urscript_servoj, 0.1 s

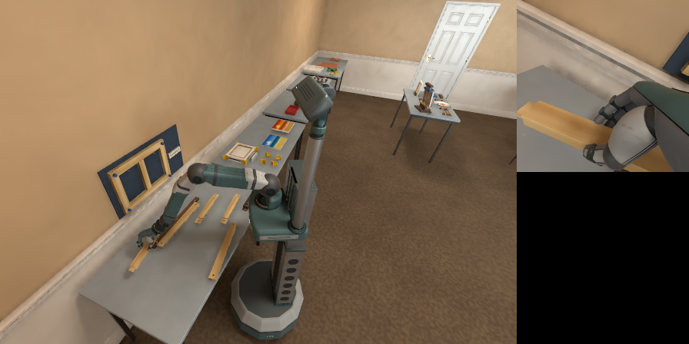R joints -2 69 84 -17 31, 727 51 118, 17 31 -94, 93 -38 4, 30, tips 15 23 124, 22 68 125, 4 69 125. Torso joints 786. Base. Camera 206 870 1268, -8 -79 -61, -100 7 4
servoj([-0.0317, 1.2119, 1.4663, -0.2988, 0.5340])
rq_move(176)
set_thumb([0.015, 0.023, 0.124])
set_index([0.022, 0.068, 0.125])
set_middle([0.004, 0.069, 0.125])
set_torso([0.786])
set_base([0.000, 0.000, 0.0000])

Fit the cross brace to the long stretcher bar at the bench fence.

servoj([0.0234, 1.1302, 1.6444, -0.3447, 0.3665])
rq_move(215)
set_thumb([0.018, 0.055, 0.113])
set_index([0.021, 0.047, 0.118])
set_middle([0.004, 0.058, 0.121])
set_base([0.000, 0.000, 0.0003])
